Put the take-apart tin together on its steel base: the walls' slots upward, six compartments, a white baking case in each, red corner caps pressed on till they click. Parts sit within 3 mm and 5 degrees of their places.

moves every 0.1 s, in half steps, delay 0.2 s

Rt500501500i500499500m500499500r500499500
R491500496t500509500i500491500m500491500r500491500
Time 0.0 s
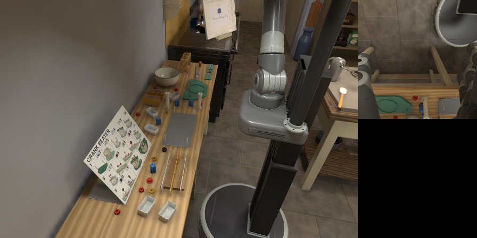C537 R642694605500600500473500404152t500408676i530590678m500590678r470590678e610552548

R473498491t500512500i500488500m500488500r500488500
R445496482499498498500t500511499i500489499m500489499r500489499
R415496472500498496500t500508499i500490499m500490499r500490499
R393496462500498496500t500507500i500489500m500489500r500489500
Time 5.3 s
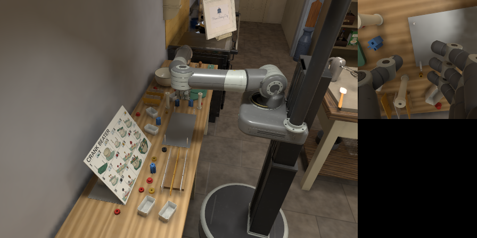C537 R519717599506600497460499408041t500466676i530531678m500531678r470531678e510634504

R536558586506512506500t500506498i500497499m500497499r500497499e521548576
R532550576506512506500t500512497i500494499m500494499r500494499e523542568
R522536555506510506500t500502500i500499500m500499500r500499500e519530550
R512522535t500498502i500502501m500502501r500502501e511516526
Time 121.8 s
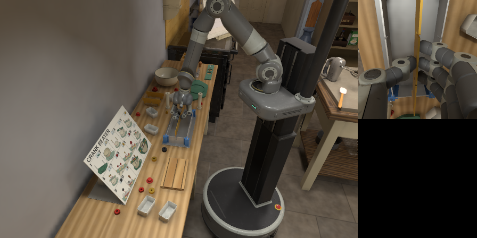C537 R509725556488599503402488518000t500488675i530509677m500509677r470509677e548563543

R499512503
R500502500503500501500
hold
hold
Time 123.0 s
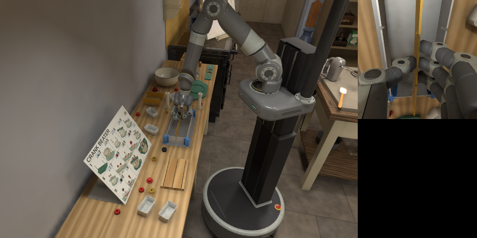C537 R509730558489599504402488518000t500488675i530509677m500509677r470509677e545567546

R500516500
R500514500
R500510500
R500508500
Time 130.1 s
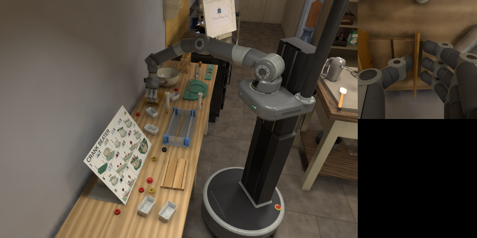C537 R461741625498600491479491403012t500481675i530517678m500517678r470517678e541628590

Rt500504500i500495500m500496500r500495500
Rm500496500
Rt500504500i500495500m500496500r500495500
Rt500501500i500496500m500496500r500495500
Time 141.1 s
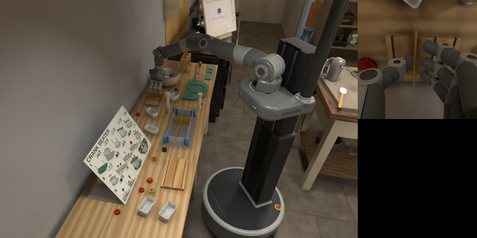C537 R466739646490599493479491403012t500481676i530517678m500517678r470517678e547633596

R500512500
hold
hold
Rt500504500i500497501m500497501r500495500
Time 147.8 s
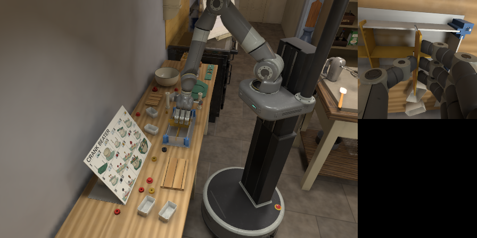C537 R511730546489599489485488402000t500489675i530510678m500509678r470509678e550568562

R499520498
R500520500
R501516502
R500512500
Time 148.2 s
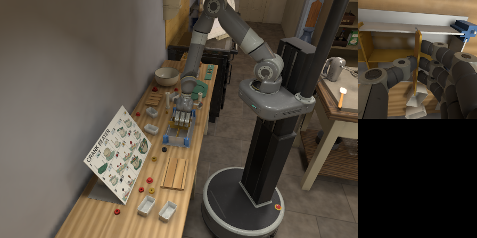C537 R511734546489599489485488402000t500489675i530510678m500509678r470509678e547571562

R499512498
R500512500
R501508502
hold
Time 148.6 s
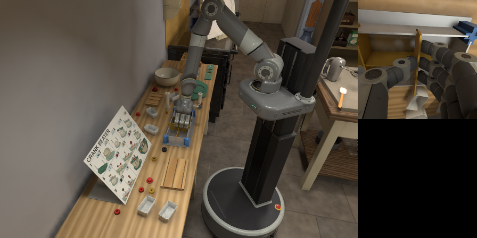C537 R511737546489599489485488402000t500489675i530510678m500509678r470509678e545574562

hold
hold
R500508500
R502516499
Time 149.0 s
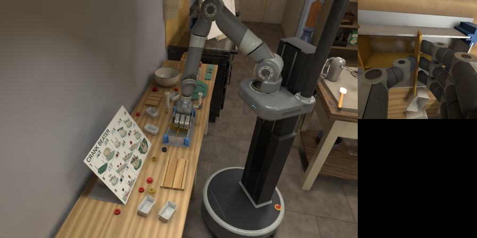C537 R511737546489599489485488402000t500489675i530510678m500509678r470509678e545574562

R502520499
R500518500500498500500t500515493i500491497m500492497r500490496
R500510500t500505498i500497499m500497499r500497499
Rt500499500i500501500m500501500r500501500
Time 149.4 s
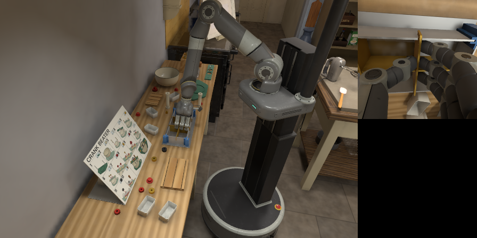C537 R511741546489599489486487402000t500489675i530510678m500509678r470509678e542577561

Rt500498500i500502500m500502500r500502500
Rt500497500i500503500m500503500r500503500
Rt500496500i500504500m500504500r500504500
Rt500494500i500505500m500505500r500506500
Rt500496500
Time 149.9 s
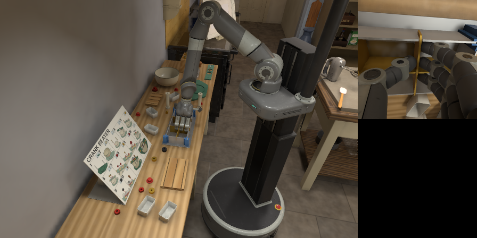C537 R511741546489599489486487402003t500486676i530513678m500512678r470511678e542577561

Rt500497500m500503500
hold
hold
hold
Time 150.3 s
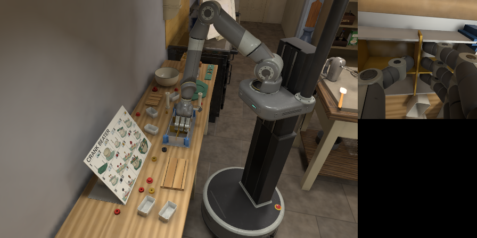C537 R511741546489599489486487402012t500481676i530517678m500517678r470517678e542577561

R500486500t500491500i500508500m500508500r500509500
R497470499t500483500i500517500m500517500r500517500
R489456502500504500500t500477500i500522500m500523500r500518500
R475448501502506499500r500517500
R444456504502512496500i500510500
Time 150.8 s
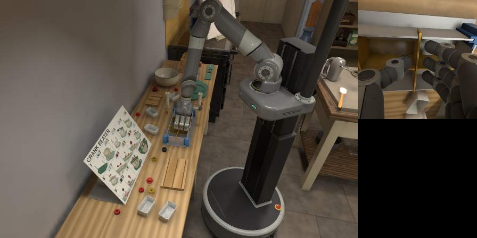C537 R510737546489599489485488402031t500472676i530527678m500527678r470527678e546573562

R416468504503520493500
R407482505503522493500m500501500
R416492504503518493500
R439498504502514496500
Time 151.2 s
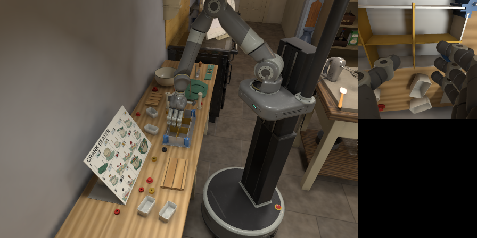C537 R496728547491599492474490404059t500458676i530540678m500541678r470540678e546572560

R455500504503510498500
R449504505502512496500
R432506504502516496500
R419516505503518493500
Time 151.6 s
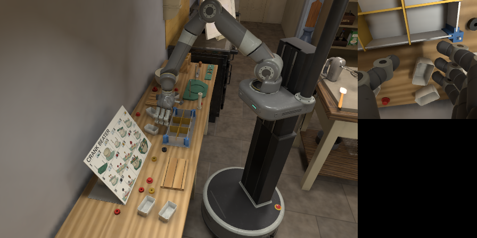C537 R483728548494600495464493407060t500457676i530540678m500541678r470540678e540577557

R417526506503518493500
R438526505502514496500
R463520504502508499500
R485508502
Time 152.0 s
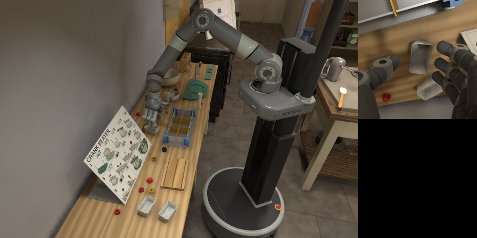C537 R466732549499600497451497413060t500457676i530540678m500541678r470540678e531589554

hold
R500500500
hold
hold
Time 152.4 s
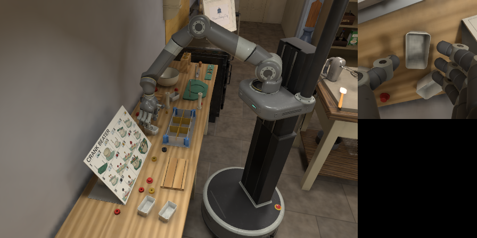C537 R463734549499600498449497414060t500457676i530540678m500541678r470540678e530591553

hold
R500510500
R499522498500502500500
R499532498
R499538498
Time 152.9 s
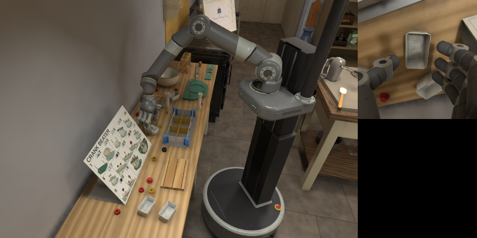C537 R463735549499600498449497414060t500457676i530540678m500541678r470540678e529593553

R499534498
R502526499
R500512500
hold
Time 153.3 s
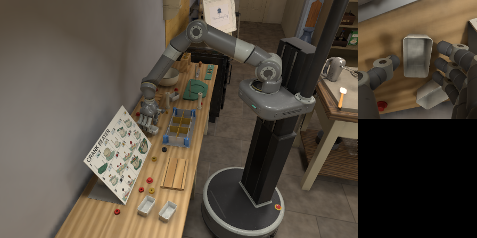C537 R463743549499600498449498414060t500457676i530540678m500541678r470540678e527598553

hold
Rt500504500i500495500m500496500r500495500
Rt500510500m500495500
Ri500495500m500495500r500495500
Rt500505500i500495500m500495500r500495500
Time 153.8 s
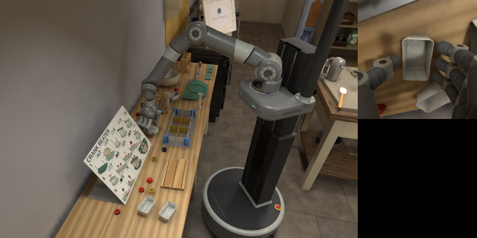C537 R463744549499600498448497414057t500458676i530538678m500539678r470538678e527599553

Rt500504500i500495500m500495500r500495500
Rt500501500i500499500m500499500r500499500
Rt500505499i500499499m500499499r500499499
Rt500508498i500498499m500498499r500498499
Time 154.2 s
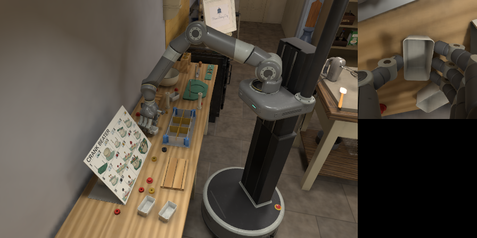C537 R463744549499600498448497414046t500464676i530534679m500534678r470534679e527599553

Rt500510498i500496499m500497499r500496499
Rt500509498
Ri500495499m500495499r500495499
Rt500508498
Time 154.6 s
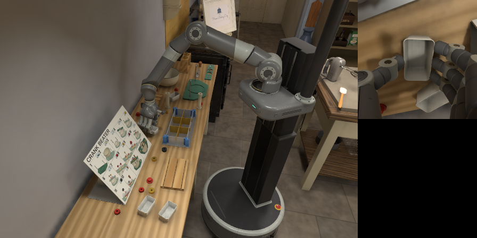C537 R463744549499600498448497414044t500467676i530534678m500534678r470534678e527599553

hold
R502498499
R500484500
R500466500
R504438500500504500500
R511420503500510500500
R531426509500528500500
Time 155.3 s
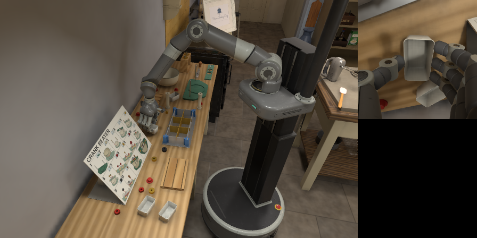C537 R463736549498600498447497415044t500467676i530534678m500534678r470534678e529592553

R556448515499550498500
R573474519499566498500
R581492521499574498500
R585500521499576498500
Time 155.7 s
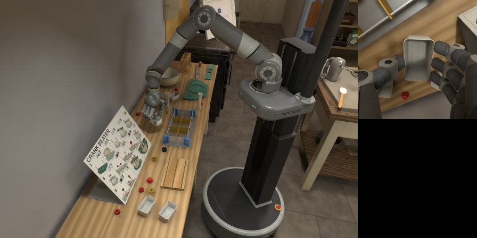C537 R474724552497600498422497438044t500467676i530534678m500534678r470534678e537578551

R585502523500576500500
R582504523500574500500
R578506520499568498500
R555510513501548497500
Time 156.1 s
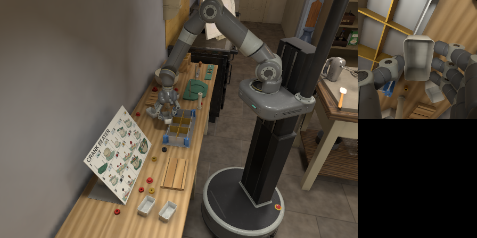C537 R493725557496600500400496492044t500467676i530534678m500534678r470534678e543569547

R530514507501526497500
R511512503499512498500
R504506502
R501502502502500499500
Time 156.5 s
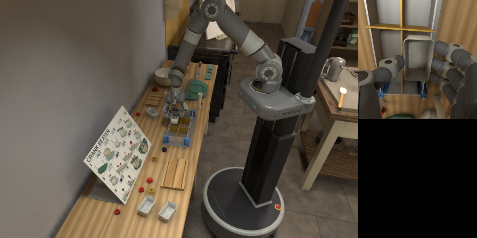C537 R501727559497600500402497517044t500467676i530534678m500534678r470534678e543569547

R503500501502500499500
hold
R500500500
R500502500
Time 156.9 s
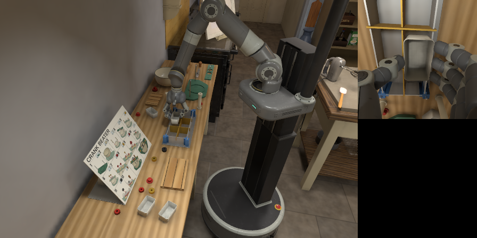C537 R501727559498600501402498518044t500467676i530534678m500534678r470534678e543569546

R502516499501500502500
R503530498
R503536498502500499500
R500534500t500506498i500496499m500497499r500496499
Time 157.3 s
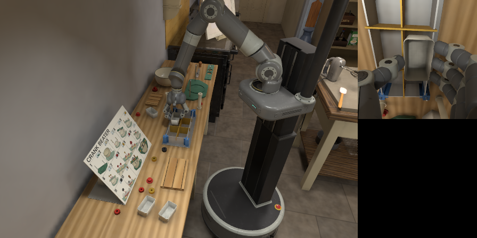C537 R502731559497600501402497518044t500467676i530534678m500534678r470534678e541571547

R500522500t500502500i500499500m500499500r500499500
Rt500499500i500501500m500501500r500501500
Rt500498500i500503500m500502500r500503500
Rt500497500i500504500m500504500r500504500
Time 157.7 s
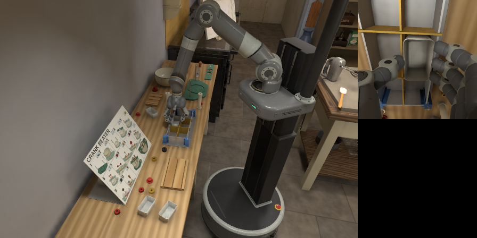C537 R502736559498600502402497518045t500466676i530534678m500534678r470535678e538575546

Rt500497500
Rt500497500i500501500r500501500
Rt500497500m500499500
Rm500499500
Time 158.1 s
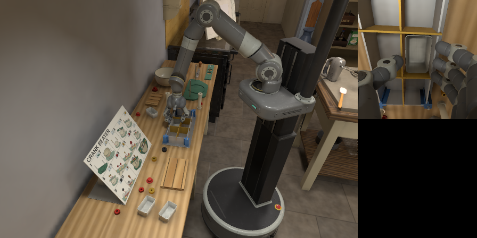C537 R502736559498600502402497518052t500462676i530538678m500538678r470538678e538575546

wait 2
R500486500t500496500i500503500m500503500r500503500
R500472500
R500468500
R500470500
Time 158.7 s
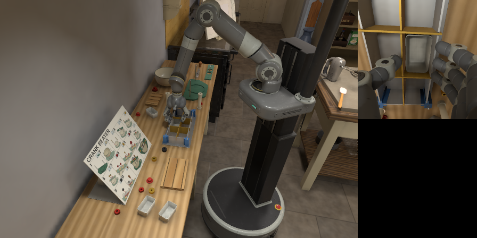C537 R502734559498600502402497518055t500460676i530539678m500538678r470539678e540572546

R500482500
hold
hold
hold
